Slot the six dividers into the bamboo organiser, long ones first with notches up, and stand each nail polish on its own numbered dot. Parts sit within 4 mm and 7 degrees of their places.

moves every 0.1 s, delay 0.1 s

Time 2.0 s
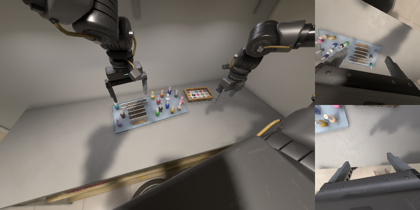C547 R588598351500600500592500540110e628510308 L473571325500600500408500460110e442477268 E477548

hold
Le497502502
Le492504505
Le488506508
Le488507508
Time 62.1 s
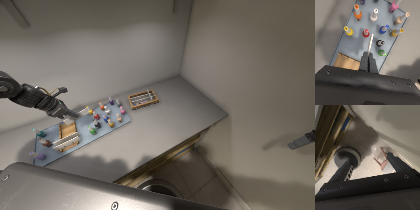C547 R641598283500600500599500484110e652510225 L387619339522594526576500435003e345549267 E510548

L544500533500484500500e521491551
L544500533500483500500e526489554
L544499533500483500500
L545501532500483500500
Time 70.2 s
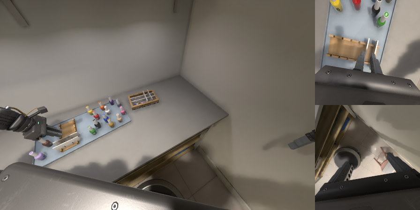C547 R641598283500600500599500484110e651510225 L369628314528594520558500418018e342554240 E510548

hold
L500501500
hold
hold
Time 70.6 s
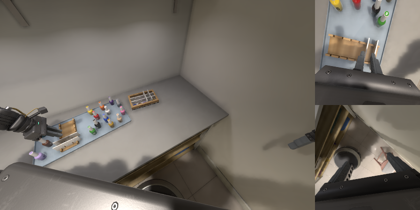C547 R641598283500600500599500484110e651510225 L369629314528594520558500418018e342554240 E510548

hold
L500509501
L499519502500501501500
L498529501
L498533501
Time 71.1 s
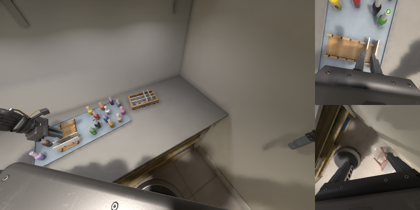C547 R641598283500600500599500484110e651510225 L369632314528594520557500418018e342554241 E510548

L499526500
L500515500500500500500
L500506500
hold
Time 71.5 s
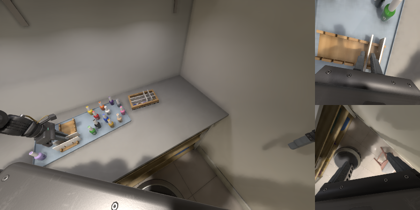C547 R641597283500600500599500484110e652510225 L368643314528594519557500418018e342553244 E510548

hold
L500500500500500500482
hold
hold
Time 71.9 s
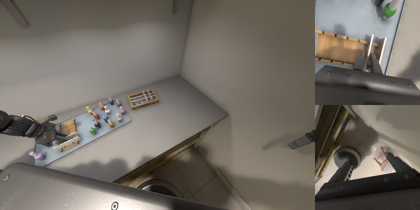C547 R641597283500600500599500484110e651510225 L368643314528594519557500418016e342553245 E510548

hold
L500498500
L500491500
L500481500
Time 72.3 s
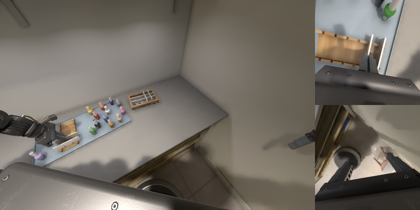C547 R641598283500600500599500484110e651510225 L368643314528594519557500418003e342553245 E510548

L501467501e500502492
L504457503500499500500
L514455512500495500500
L525461521499491500500
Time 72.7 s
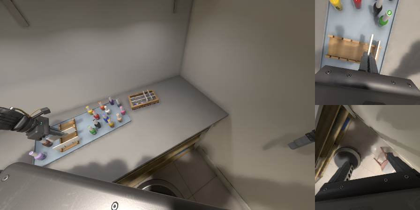C547 R641597283500600500599500484110e652510225 L369628316527594520558501419003e342554242 E510548

L535474531499488500500
L541485536500486499500
L543495538500484499500
L543499537500483500500
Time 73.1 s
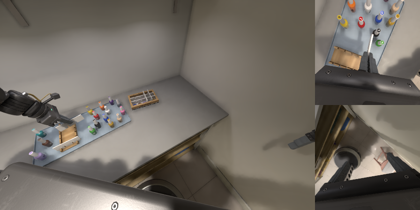C547 R641597283500600500599500484110e651510225 L384619328524594524572500430003e342551254 E510548

L543501536501483500500
L543501536501482500500
L543501537500482500500
L542500538500482500500
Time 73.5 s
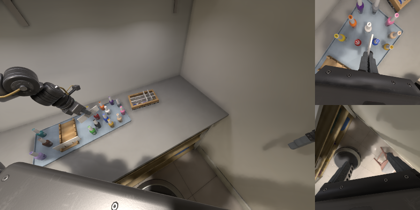C547 R641597283500600500599500484110e651510225 L402619344517594530587500451003e348548276 E510548

L543500537500481500500e534492559
L542500536501481500500e540491557
L542500536501482500500
L542500536500482500500e547492550
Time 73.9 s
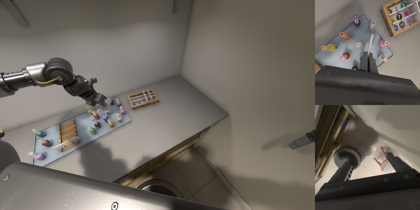C547 R641597283500600500599500484110e651509225 L419619359508594533597500475003e362544301 E510548

L542500536500482500500e552486547
L542501536500482500500e555485542
L542501536501482500500e559483537
L542500536501482500500e562486533
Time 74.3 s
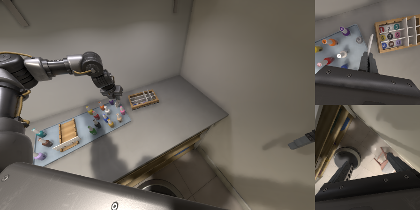C547 R641598283500600500599500484110e651510225 L435620372501594534600500497003e383541321 E510548

L541501536501483500500e563492528
L542504536500484500500
L540509535500485500500
L537515532501486500500
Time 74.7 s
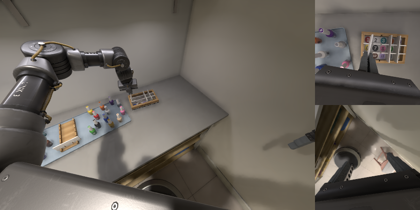C547 R641597283500600500599500484110e651510225 L454621390492594533597500525003e409537334 E510548

L528518524501490500500
L518518515501494500500
L508513507500497500500
L502508503
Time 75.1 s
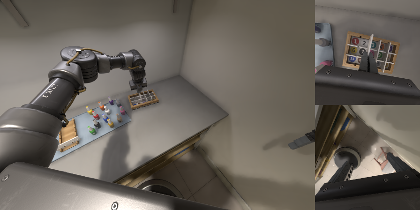C547 R641598283500600500599500484110e651510225 L465628399487594532593500538003e430543338 E510548

L500503501
L500502500
L500501500
L500501500
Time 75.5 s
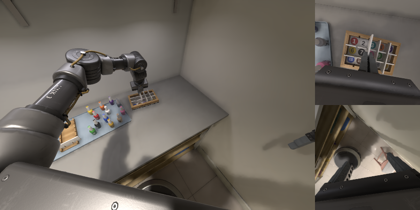C547 R641597283500600500599500484110e651510225 L465630399487594531593500538003e433545338 E510548

hold
hold
hold
L500507499
L500514499
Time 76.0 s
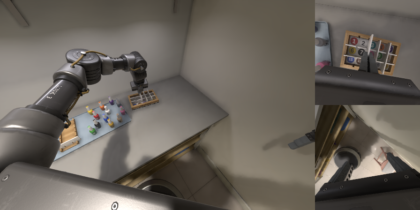C547 R641597283500600500599500484110e651510225 L465630399487594531593500538003e433545338 E510548

L500516499
L500514500
L500513500
L500513500
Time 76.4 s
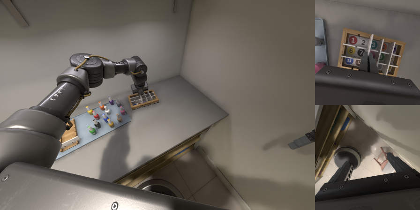C547 R641597283500600500599500484110e651510225 L465637399487594531593500538003e433549338 E510548

L500512500501499500500
L499512499
L499510500
L500507500
